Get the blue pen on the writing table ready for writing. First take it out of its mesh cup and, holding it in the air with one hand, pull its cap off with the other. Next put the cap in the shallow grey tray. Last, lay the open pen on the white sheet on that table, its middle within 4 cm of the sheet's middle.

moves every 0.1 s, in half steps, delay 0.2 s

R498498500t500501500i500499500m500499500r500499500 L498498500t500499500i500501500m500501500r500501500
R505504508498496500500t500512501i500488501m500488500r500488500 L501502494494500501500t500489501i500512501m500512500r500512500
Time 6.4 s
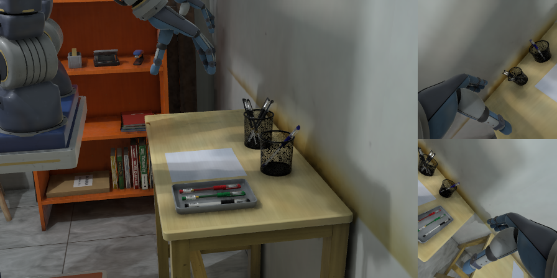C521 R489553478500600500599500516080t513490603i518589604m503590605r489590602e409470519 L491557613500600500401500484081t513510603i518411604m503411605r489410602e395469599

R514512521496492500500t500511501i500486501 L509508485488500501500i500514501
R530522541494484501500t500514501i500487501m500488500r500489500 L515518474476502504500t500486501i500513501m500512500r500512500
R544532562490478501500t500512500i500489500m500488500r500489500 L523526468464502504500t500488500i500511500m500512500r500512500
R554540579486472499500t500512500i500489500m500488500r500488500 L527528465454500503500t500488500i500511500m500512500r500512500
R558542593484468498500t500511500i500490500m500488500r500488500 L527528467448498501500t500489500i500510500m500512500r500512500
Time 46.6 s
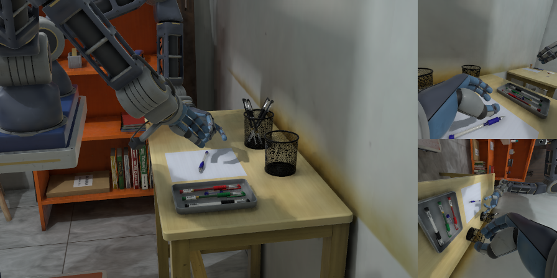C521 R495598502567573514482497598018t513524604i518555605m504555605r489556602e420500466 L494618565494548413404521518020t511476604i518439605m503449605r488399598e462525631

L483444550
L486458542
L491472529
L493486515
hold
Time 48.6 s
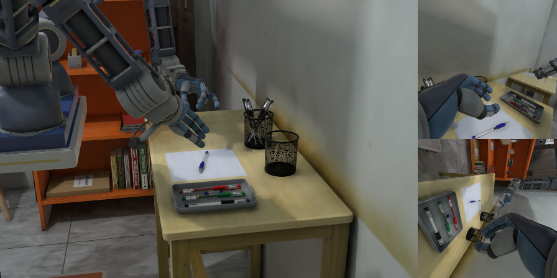C521 R495598502567573514482497598018t513524604i518555605m504555605r489556602e420500466 L490601580494548412404521518020t511476604i518439605m503449605r488399598e450508636

done
